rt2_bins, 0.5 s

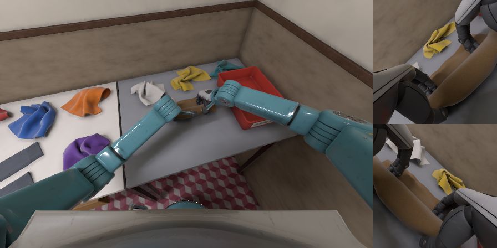R 580 -77 15, 1 7 -100, 92 39 3, 43, tips 15 18 124, 21 76 125, 4 77 125. L 537 56 15, 4 -5 -100, -98 -20 -3, 30, tips 16 -26 123, 21 -71 125, 4 -71 125. Base. Head 0 57. Camera 143 0 554, 54 0 -84, 0 -100 0

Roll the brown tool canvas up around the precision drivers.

0 128 128 128 128 128 128 217 129 143 126 128 119 126 128 123 127 128 128 128 128 128 128 217 129 123 126 128 132 127 128 132 127 128 128 128 128 128
